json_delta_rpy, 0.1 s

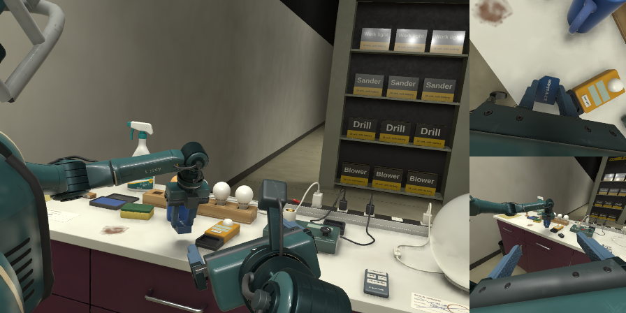R 385 -58 1162, 22 97 -11, 94 -18 28, 110. L 518 531 963, 0 32 -95, 100 0 0, 37. Camera 147 -499 1368, 44 88 -19, 90 -44 7

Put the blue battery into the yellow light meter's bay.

{"left": {"position": {"x": 4.4, "y": -1.7, "z": 3.5}, "rotation": {"roll": 0.0, "pitch": 0.0, "yaw": -6.9}, "grip": 0.00}}
